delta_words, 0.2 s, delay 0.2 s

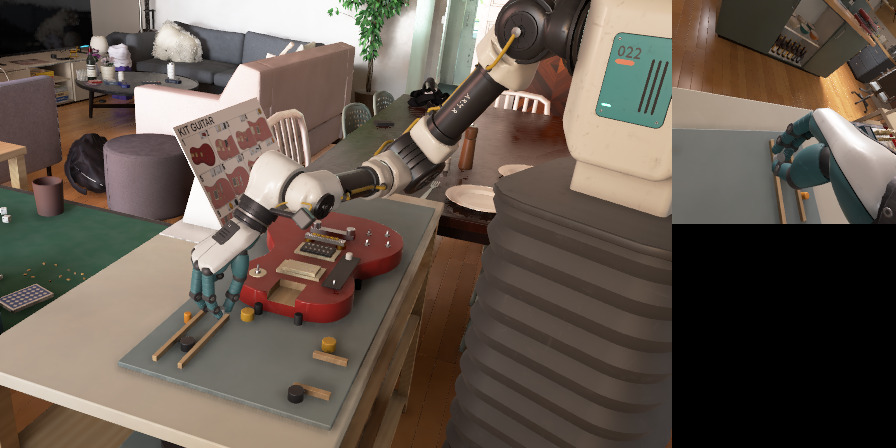R -138 497 785, -1 100 0, -79 0 -62, 5, tips 15 36 124, 24 57 125, 6 57 125, -10 40 57, -21 40 52. Base. Camera 604, 3 40 92, 100 -9 0

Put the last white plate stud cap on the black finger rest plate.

R right 68 up 2 away 68 cw 31 close 5t501509497i499496499m500496498r500502499l500500499
